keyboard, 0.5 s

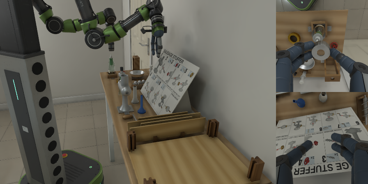R 96 266 1123, 0 100 0, -18 0 98, 37, tips 0 -28 145, 12 26 147, -12 26 147. L -193 334 1575, 0 100 -1, -12 1 99, 30, tips 0 23 145, 12 -24 147, -12 -25 146. Base. Camera 545, 0 40 92, 100 1 0

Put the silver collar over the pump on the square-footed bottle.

L> d29 s23 e4 x15 B -5 0 4.2
